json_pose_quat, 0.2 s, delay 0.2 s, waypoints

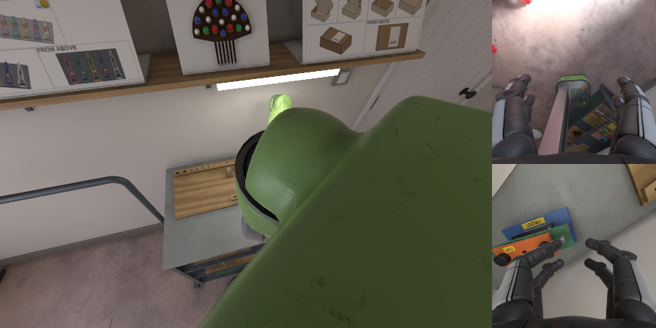R 276 -732 976, 0 -6 -100, 99 12 0, 35, tips 18 -25 147, 18 25 147, -18 25 146, -18 -25 147. L 47 569 1060, 0 0 -100, 100 -9 0, 126, tips 18 74 147, 18 -74 147, -18 -74 147, -18 74 147. Base. Head -60 52. Camera 68 -67 1666, 31 -54 -78, -87 -50 0
{"right": {"position": [0.276, -0.732, 0.976], "rotation": [0.022, 0.662, 0.749, -0.022], "gripper": 0.035, "thumb": [0.018, -0.025, 0.147], "index": [0.018, 0.025, 0.147], "middle": [-0.018, 0.025, 0.146], "ring": [-0.018, -0.025, 0.147]}, "left": {"position": [0.047, 0.569, 1.060], "rotation": [0.000, -0.739, -0.674, 0.002], "gripper": 0.126, "thumb": [0.018, 0.074, 0.147], "index": [0.018, -0.074, 0.147], "middle": [-0.018, -0.074, 0.147], "ring": [-0.018, 0.074, 0.147]}, "base": [0.000, 0.000, 0.000], "head": [-1.049, 0.901]}

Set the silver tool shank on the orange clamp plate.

{"right": {"position": [0.357, -0.673, 0.959], "rotation": [0.066, 0.548, 0.833, -0.045], "thumb": [0.018, -0.026, 0.146], "index": [0.018, 0.025, 0.146], "middle": [-0.018, 0.024, 0.146]}, "left": {"position": [0.047, 0.570, 1.059], "rotation": [0.000, -0.739, -0.674, 0.003]}, "head": [-1.051, 0.901]}
